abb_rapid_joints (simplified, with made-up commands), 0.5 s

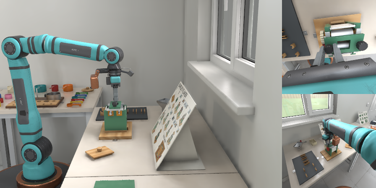R joints -2 -10 109 0 81 159, 549 13 157, 0 -1 -100, 38 -93 1, 25. Camera 1094 -1551 586, -25 94 -24, 97 25 -2
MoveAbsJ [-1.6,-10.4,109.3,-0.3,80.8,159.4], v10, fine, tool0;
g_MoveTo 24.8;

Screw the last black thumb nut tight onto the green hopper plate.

MoveAbsJ [-1.5,-10.3,109.1,0.0,81.2,163.9], v10, fine, tool0;
g_MoveTo 0.0;
